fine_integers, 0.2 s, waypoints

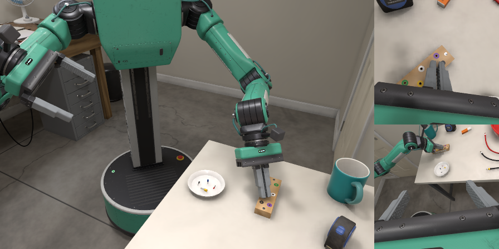R 656 -226 301, 20 80 -57, 83 -44 -33, 110. L 813 177 37, 61 -5 -79, -10 -100 -1, 4. Camera 1236 -165 558, -81 26 -53, 30 95 0
65579,-22616,30085,-20539,-10133,-7711,11000,81326,17691,3671,29444,-1470,10118,386

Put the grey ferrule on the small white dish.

65581,-22563,30090,-20543,-10144,-7719,11000,81339,17654,4455,29483,-1469,10030,644
